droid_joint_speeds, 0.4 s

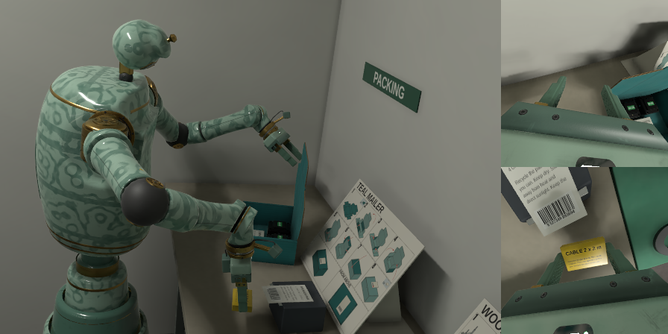R joints 94 68 -111 116 92 -76 75, 427 -330 75, 14 1 -99, 0 -100 -1, 75. L joints 29 46 -5 102 79 -73 12, 595 364 201, 75 -30 -59, -37 -93 1, 67. Torso joints 328. Base. Camera 359 -1589 869, 4 94 -34, 100 -1 10

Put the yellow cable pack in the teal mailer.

[0.20, 0.09, 0.10, 0.12, 0.29, -0.28, 0.05, 0.33, 0.00, 0.00, 0.00, 0.00, 0.00, 0.00, 0.00, 0.39, 0.000, 0.000, 0.000, 0.000]
